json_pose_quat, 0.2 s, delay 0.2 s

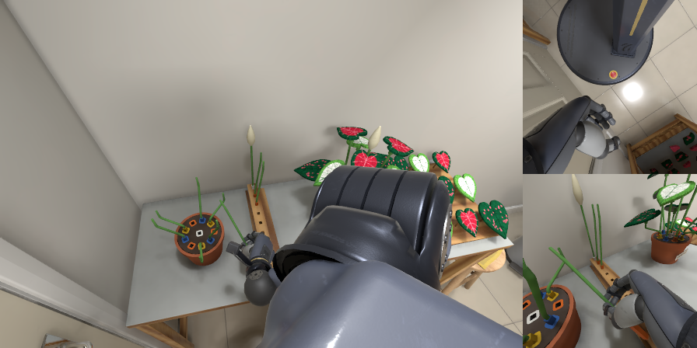R 329 -323 918, 67 -4 -74, -6 -100 0, 2, tips 16 42 121, 22 60 124, 4 59 123, -9 33 67, -20 34 63. L -96 308 594, -61 52 -59, -40 44 80, 21, tips 15 -29 124, 21 -64 125, 4 -65 125, -12 -65 122, -28 -67 109. Base. Head -56 49. Camera 94 -65 1636, 37 -55 -75, -83 -56 0
{"right": {"position": [0.329, -0.323, 0.918], "rotation": [0.010, 0.933, -0.030, 0.357], "gripper": 0.002, "thumb": [0.016, 0.042, 0.121], "index": [0.022, 0.060, 0.124], "middle": [0.004, 0.059, 0.123], "ring": [-0.009, 0.033, 0.067], "little": [-0.020, 0.034, 0.063]}, "left": {"position": [-0.096, 0.308, 0.594], "rotation": [0.204, 0.344, -0.824, -0.402], "gripper": 0.021, "thumb": [0.015, -0.029, 0.124], "index": [0.021, -0.064, 0.125], "middle": [0.004, -0.065, 0.125], "ring": [-0.012, -0.065, 0.122], "little": [-0.028, -0.067, 0.109]}, "base": [0.000, 0.000, 0.000], "head": [-0.977, 0.849]}

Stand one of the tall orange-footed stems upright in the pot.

{"right": {"position": [0.344, -0.332, 0.975], "rotation": [-0.015, 0.885, 0.049, 0.464], "gripper": 0.000, "thumb": [0.017, 0.052, 0.117], "index": [0.021, 0.054, 0.122], "middle": [0.004, 0.055, 0.121], "ring": [-0.010, 0.033, 0.067], "little": [-0.019, 0.034, 0.063]}, "left": {"thumb": [0.015, -0.029, 0.125], "middle": [0.004, -0.065, 0.126]}}
